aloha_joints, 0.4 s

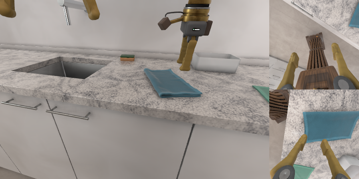R joints 151 30 -5 113 -49 -34 -31, 427 -391 1099, 9 -7 -99, 77 -63 12, 44. L joints 122 2 75 83 123 82 -105, 426 -59 1226, 0 0 -100, 0 -100 0, 100. Torso joints 535. Camera 169 -47 1206, 76 -46 -47, -52 -86 1
[2.126, 0.031, 1.309, 1.448, 2.141, 1.431, -1.838, 1.00, 2.630, 0.521, -0.082, 1.980, -0.850, -0.588, -0.534, 0.44, 0.535]

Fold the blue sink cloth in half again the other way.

[2.126, 0.030, 1.309, 1.446, 2.141, 1.432, -1.839, 1.00, 2.578, 0.525, -0.093, 2.013, -0.923, -0.497, -0.576, 0.44, 0.535]
